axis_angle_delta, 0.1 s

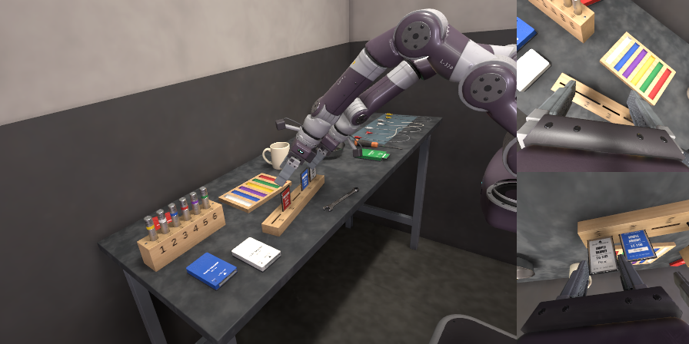R 620 131 101, 60 13 -79, -21 98 0, 53. L 609 316 134, 51 31 -80, 52 -86 0, 94. Base. Camera 47 950 531, 66 -63 -41, -72 -68 -12

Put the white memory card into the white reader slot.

right position: -0.3 0.0 2.1; rotation: 0.88 -0.22 -0.43 0.1; gripper: 4.3
left position: 0.0 0.0 0.0
